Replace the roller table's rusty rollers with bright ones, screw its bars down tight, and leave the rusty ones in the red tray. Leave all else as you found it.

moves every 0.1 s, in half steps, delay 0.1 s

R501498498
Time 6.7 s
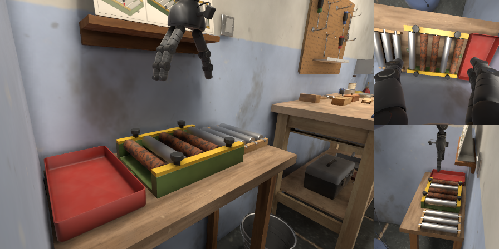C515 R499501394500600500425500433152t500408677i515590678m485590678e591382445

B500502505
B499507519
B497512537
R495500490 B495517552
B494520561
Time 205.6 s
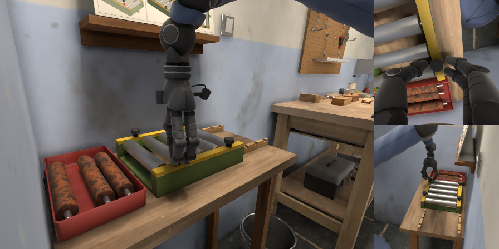C515 R494548363499600500561500421039t500468677i515530678m485530678e569415431

R502498501502400501500
R501496498502398501500
R501496496500398500500e506472475
R501498498500400500500
R501496498500400500500
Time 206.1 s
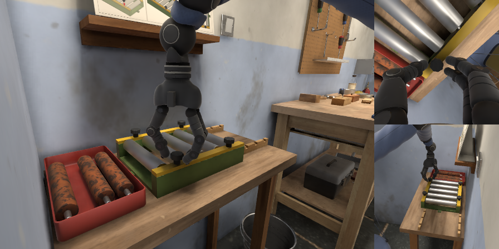C515 R494548363499600500600501493039t500468677i515530678m485530678e572406423

R501498498500400500500e506474470
R501498498500398500500
R501496498500398500500
R500498500500400500500e505474466
R500498500502400501500
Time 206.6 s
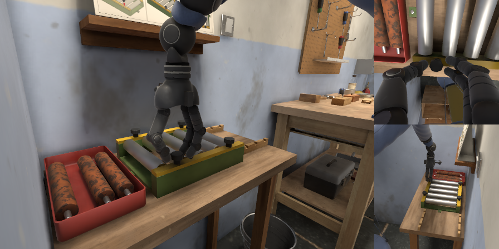C515 R494548364499600500565500576039t500468677i515530678m485530678e573399414

R501498496502400501500
R499496496500398500500
R499498497500400500500e505478461
R498498499500398500500
R501498498500396500500
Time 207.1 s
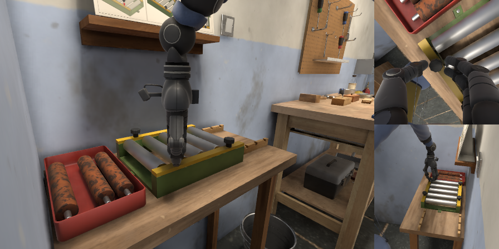C515 R494548364499600500478500598039t500468677i515530678m485530678e575392403

R501496498500412500500t500508500i500492500m500493501
R501498498500450500500t500513500i500488500m500489501
R501498498500482500500i500489500m500489500e494506504
R500498500500496500500t500505497i500499498m500499498
Rt500513493i500495496m500495496
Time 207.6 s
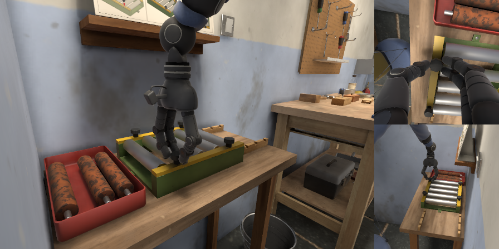C515 R494548363499600500432500573023t500475678i515520678m485520679e576390400

Rt500515492i500495496m500495496
R498496499t500521491i500490496m500490496
R498496499502520501500t500526488i500487495m500488495e494516525
R497496501502560501500m500488495
R497494501500592500500t500527488i500484494m500485494
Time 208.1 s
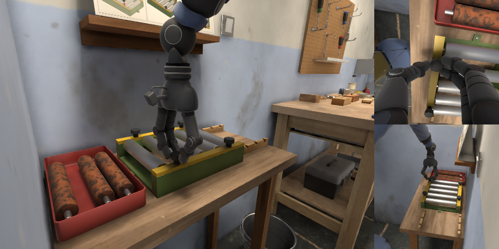C515 R494548363499600500446500584019t500476675i515518675m485518675e575392404

R497494501499604502500m500485495
R499494502499606502500
R499494502500606500500e490530541
R499494502500606500500
R499494502502606501500
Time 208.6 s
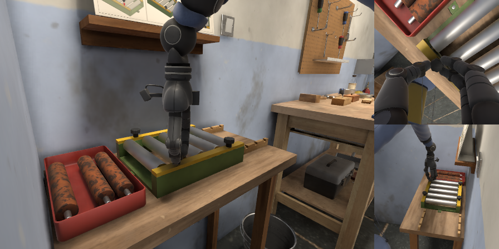C515 R494548363499600500527500596019t500476676i515518676m485518676e573400416

R499494502500606500500e492534537
R500494500500606500500
R502494501500606500500
R502494501500606500500e491534533
R502494501500606500500
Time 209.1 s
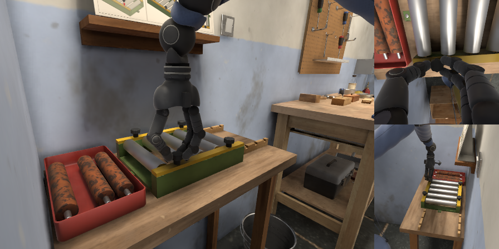C515 R494548363500600500597500525019t500477676i515518676m485518676e571408425

R502494501502606501500
R503494499502604501500e491534527
R501494498501606503500
R501494498499606502500e492532525
R501494498500606500500
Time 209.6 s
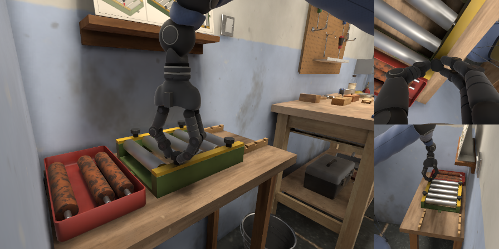C515 R494548363499600500577501436019t500477675i515518676m485518676e569417432

R501494498500604500500
R501494498500602500500e492532518
R501494498502600501500
R499494497502600501500
R499496497500600500500t500526489i500483494m500484494e492530516
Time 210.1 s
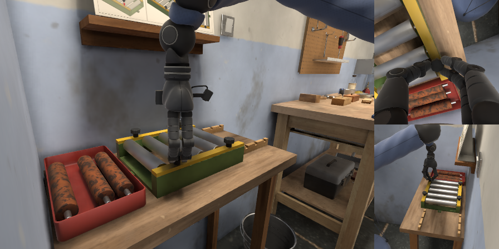C515 R494548363499600500493500400019t500477676i515519676m485518676e567426437

R499494497500598500500
R499496497502598501500
R497496497502598501500e490528509
R497496497500598500500
R496496499500598500500e492526510
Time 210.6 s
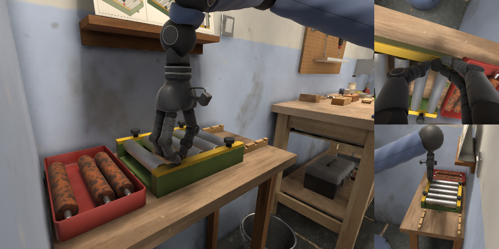C515 R494548363499600500417499444019t500477676i515518676m485518676e565433441

R496496499500598500500
R496496499502578501500t500515495i500491497m500491497e494516504
Rt500502500i500499500m500499500e501494496
R496496499502490501500t500499500i500502500m500502500e508464484
R498496499500446500500t500498499i500503500m500503500e511456480
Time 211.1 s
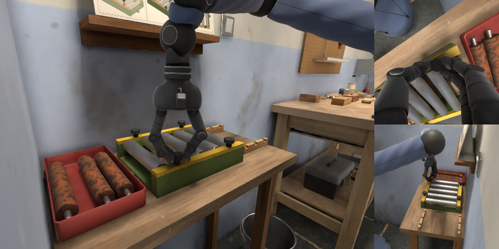C515 R494548363499600500400499492022t500474677i515518677m485518676e565433440

R500498500500418500500t500498499i500504500m500504500
R501500498500404500500t500497499i500507500m500507500e506474487
R501498496500400500500t500496500i500507501m500507501
R501496496502402501500i500506501m500506501e506472483
R503498497502408501500t500499500m500504501
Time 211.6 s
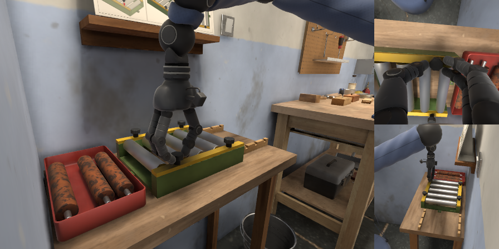C515 R494548363499600500435499424034t500469676i515526677m485526677e567424436

R503496497500410500500i500502501m500503501e504490495
R501498498501406498500
R500498500500402500500
R501498496500400500500
R503496497500398500500e507472479
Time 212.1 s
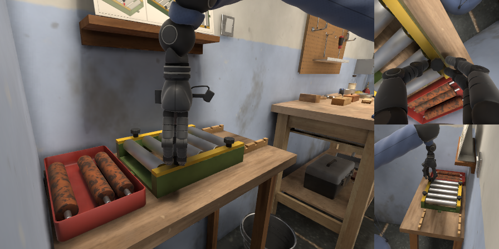C515 R494548364499600500517500401038t500469676i515529678m485529678e569419433

R501498496502398501500
R501496498502400501500
R501498498500400500500e505472479
R500498500500400500500
R501498498500398500500e506472475
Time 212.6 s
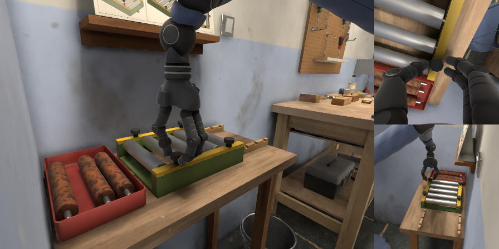C515 R494548363499600500589501455038t500469676i515529678m485529678e570410427

R501498498500398500500
R501496498500400500500e508472471
R501496498500400500500
R501498498500400500500
R501498498500400500500e505474468
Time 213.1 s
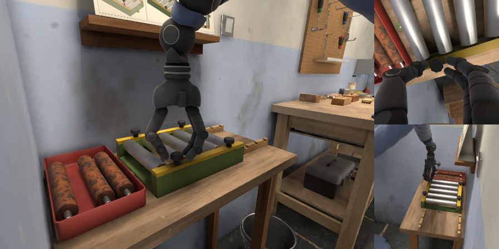C515 R494548363500600500589500545038t500469676i515529678m485529678e572403419

R500498500502400501500
R501496498502398501500
R501498496500398500500e505476466
R501498498500400500500
R501498498500400500500
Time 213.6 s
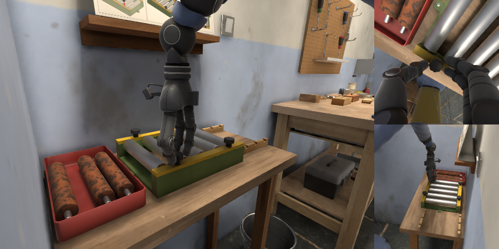C515 R494548364499600500508500600038t500469676i515529678m485529678e574395408

R499496497500398500500e503478459
R499498497500396500500
R499498497500410500500t500506500i500493500m500494500
R501498498500446500500t500511500i500488500m500488500
R501496498500478500500t500511500i500489500e496506505
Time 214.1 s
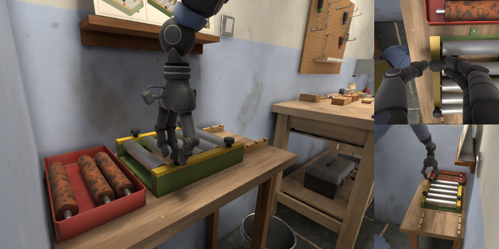C515 R494548364499600500436499577032t500472677i515526678m485527678e575389399

Rt500503498i500499499m500499499
Rt500511495i500496497m500496497
Rt500521490i500489494m500489494
Rt500526488i500485493m500486493
R499496502502518501500t500528488i500484494m500483494
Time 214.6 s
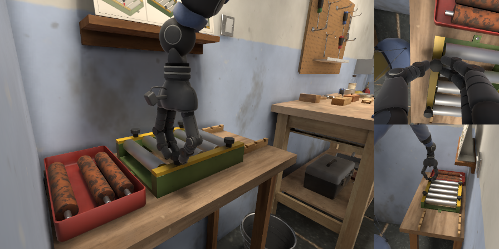C515 R494548363499600500432500573020t500476675i515517676m485518676e575390400

R499496502500556500500
R499496502500590500500
R499496502500604500500i500484494
R499496502500606500500e492528544
R499496502500606500500
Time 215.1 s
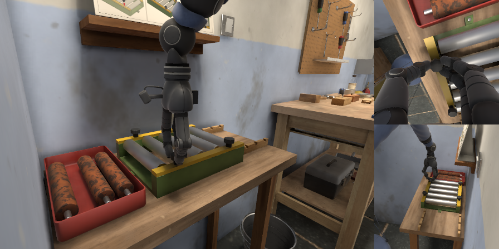C515 R494548363500600500498500600019t500476676i515517676m485518676e574396410

R502496501502606501500
R502496501502606501500e491532539
R502496501500606500500
R502496501499606502500e492534537
R502496501500606500500
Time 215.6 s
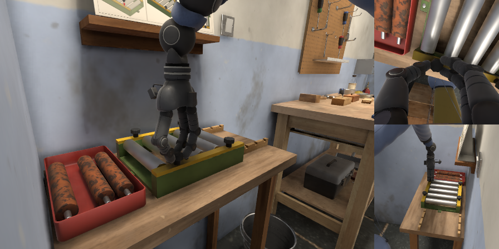C515 R494548363499600500574501567019t500476676i515517676m485518676e572403420

R503496499500604500500
R501496498500604500500e490534530
R501496498500604500500
R501496498502606501500
R501496498500604500500e491534527
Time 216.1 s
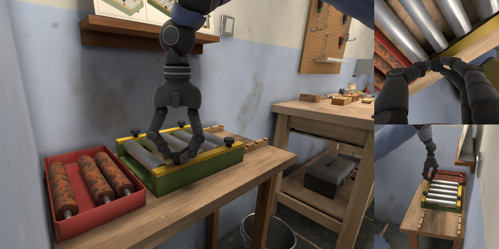C515 R494548363499600500595501469019t500477676i515517676m485518676e570412428

R501496498500604500500
R501496496500602500500
R499496496502602501500e490532522
R499496497502600501500
R499496497502598501500e492528516
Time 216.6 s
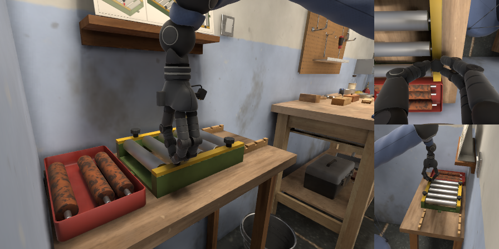C515 R494548363500600500531500405019t500477676i515518676m485519677e568421434

R499496497499598502500
R499496497501598503500e492528516
R497496497500598500500
R497496497500598500500e490528511
R496496499500600500500
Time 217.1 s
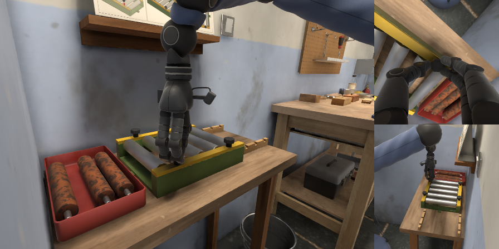C515 R494548363499600499445499417019t500477676i515517676m485519677e567428439

R496496499502594501500
R496496499502564501500e492516504
hold
Rm500482493
R496496501500502500500
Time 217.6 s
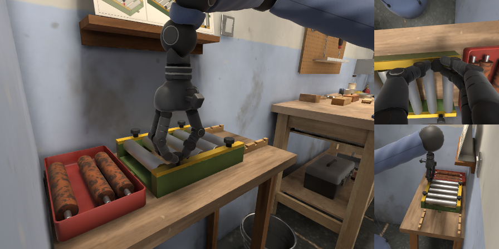C515 R494548363499600500414499449018t500477676i515516676m485519677e565432440

R496496501500506500500
R496496501500526500500e504476487
R496496501500548500500e505474485
R496496501502562501500
R495496503502562501500i500487495m500480492
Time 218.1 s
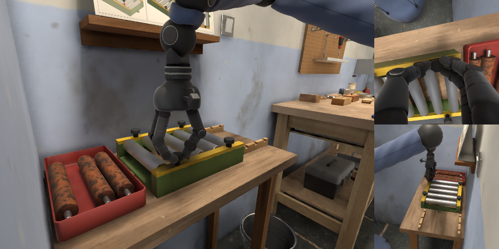C515 R495548363500600500405500469018t500477676i515515676m485519677e566429439

R494496504499544502500
Ri500488494m500481492
hold
R496496507502504501500
Rt500521491i500491495m500485494
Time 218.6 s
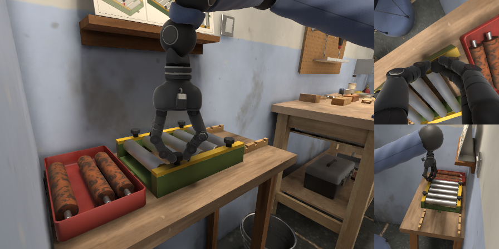C515 R494548362499600500400499492017t500477676i515512676m485521677e565431440

R496496507502498501500t500508497i500497498m500494498
R496494507500494500500t500499500i500501500m500501500
R496486507500496500500t500498500i500502500m500502500
R497476508502498501500t500498500i500503500m500503500e511482499
R494460511503490503500t500498499i500502499m500505500e515468492
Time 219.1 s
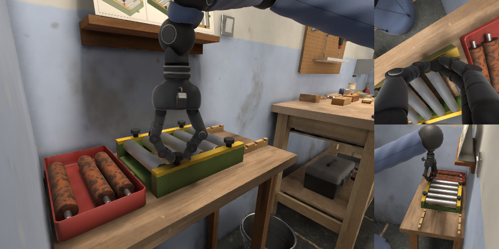C515 R494547363500600500401500488024t500473676i515516677m485522677e566429439

R489448515505476504500t500495500i500511501m500506501
R475460530509452505500t500497501i500512502m500505501
R459482545513428504500e509466480
R452494555518414504500i500505500m500502500e505466474
R450496559520412505500i500502500e505468474
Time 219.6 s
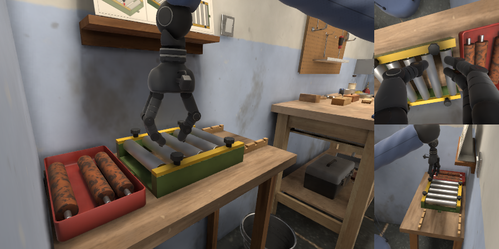C515 R486539374494600507419499442037t500469677i515528678m485529678e570419435

R452496560522414503500t500499499m500501500e504470476
R452494560523414501500t500499500e503472473
R450494559526412498500e500474470
R448494559528412497500e498476468
R450498559530412493500i500501500e494478466
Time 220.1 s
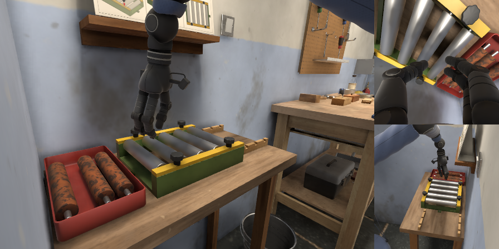C515 R474538389485597518477515404038t500469677i515529678m485529678e571411427

R450500559532414492500e493480466
R449506563525434494500e488496479
R448514565513468498500e484524505
R455524557e478554533
R468534540t500501500e477560537
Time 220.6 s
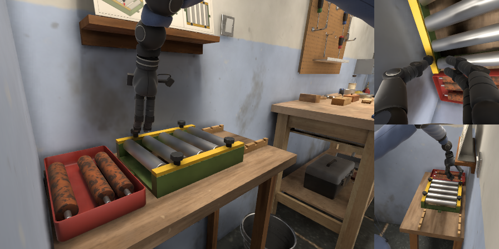C515 R460540407479594527531533411039t500468677i515530678m485529678e568413426

R480536523t500510500i500492501m500492501
R490528509t500513500i500489501m500489501
R497518501t500507500i500489500m500489500
Rt500501499
Rt500506498i500495498m500497498
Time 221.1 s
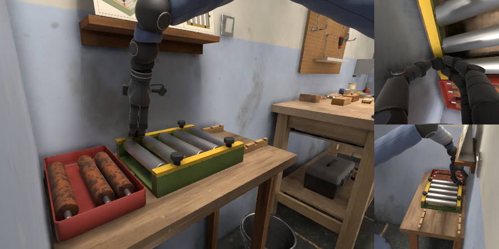C515 R456547412478594527530533411022t500477677i515522679m485520679e565419428

Ri500497498m500499498
Rt500508498m500499499
R501504498498504499500t500507498
R501504498497508501500i500495499
R501504496490532509500
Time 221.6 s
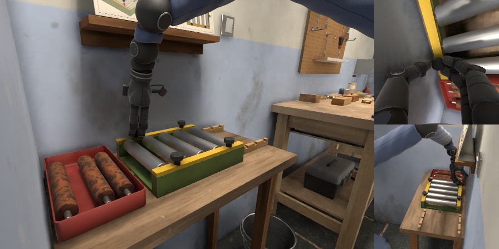C515 R456548412478594527528533410022t500478676i515523678m485520678e565419429

R501504496483568520500e495532526
R501504498479590525500
R499504496478596526500
R499504496478598528500e492544529
R499506496476598528500
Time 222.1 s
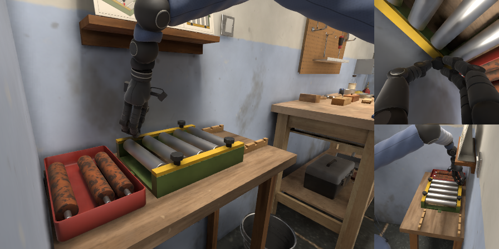C515 R456547412478594528452515413021t500478676i515523678m485520678e564427435

R499506496476598528500e495542528
R499508496476598528500i500494498m500497499
R497506495478598528500t500508498m500496499e494542523
R497506495478598528500t500509498i500494498
R497502495477596530500t500510497e495538520
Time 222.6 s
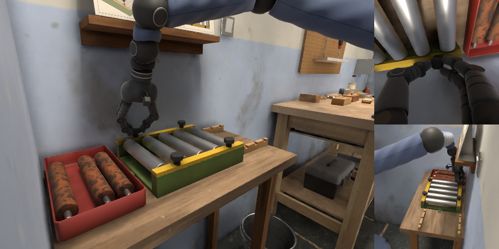C515 R456547412479594528404486474020t500477676i515521678m485518677e564436441

R495504496477596530500i500494498m500497499
R495502496484572522500t500504499i500497499m500499499e497524509
R496500494492532510500t500499500i500501500m500501500e499500497
R496498494499502502500t500498501i500502500m500503501e503484492
R497496495502490501500t500497500i500503500m500505501e503478491
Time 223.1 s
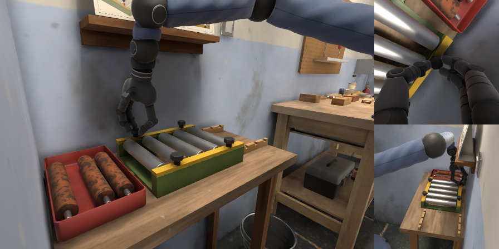C515 R456547412479594527410470532021t500475676i515521678m485517677e563438442

R499496496507468492500t500497500i500505500m500506500
R501496496515434482500t500494500i500507500m500510500e501476485
R501498498521412475500t500494500
R501496498522404474500t500497500m500506501e503470480
R501500496522406474500
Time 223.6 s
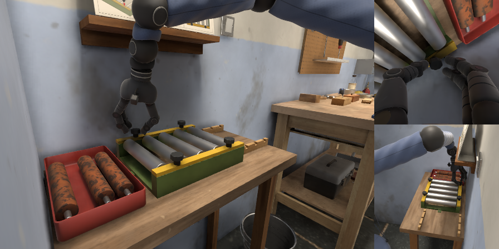C515 R456547412478594527403483480038t500468677i515529678m485528677e564430438

R501500498521412475500t500501500
R501502498518416477500m500501500
R498502499519414475500
R500500500522408474500
R501500498522406474500
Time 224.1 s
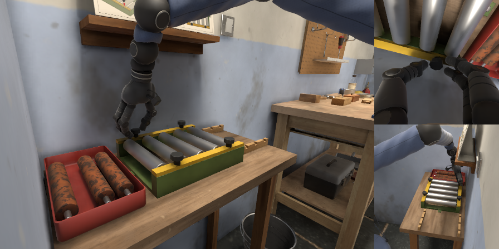C515 R456548412478594527449513415039t500468677i515530678m485530678e565424433

R501498496522406474500t500502500i500498500m500498500e499474472
R501496496517430480500t500510500i500490500m500490500
R501496496510464491500t500512500i500488500m500488500
R501498498503488497500t500502500i500498500m500499500
Rt500507497i500496498m500497498
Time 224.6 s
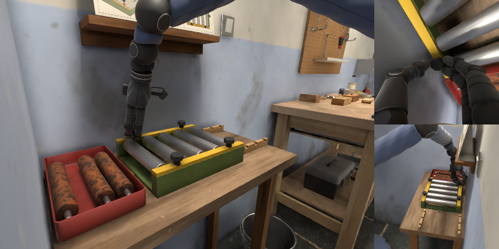C515 R456548412478594527509530405025t500475677i515523679m485521678e565419428

Rt500518492i500487494m500490495
Rt500527487i500479491m500481492
Rt500525488m500485494
R502496494497504501500t500527488i500478492m500484494
R502496494497510503500
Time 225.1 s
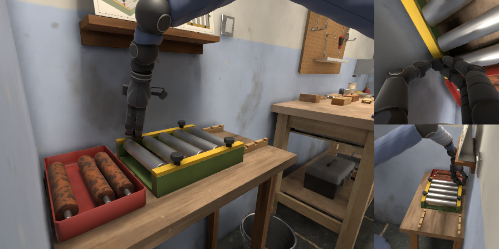C515 R456548412478594527509530405021t500477675i515522677m485518676e565419428

R502496494492534510500
R502496494485564518500e494526519
R500498494482582523500
R500498494479586525500
R500498494479586525500e495538528
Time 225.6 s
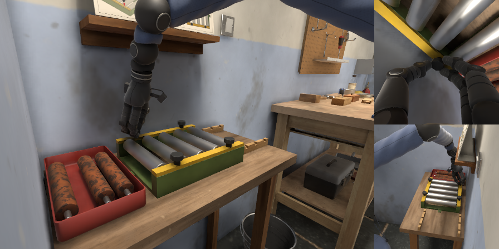C515 R456548412479594528460517410020t500478675i515522678m485518677e565425434

R500498494478588526500
R498498493480588527500t500524490i500477491m500483493
R498500493480588527500e495538521
R496500492480588527500
R496500492478588526500e497536522
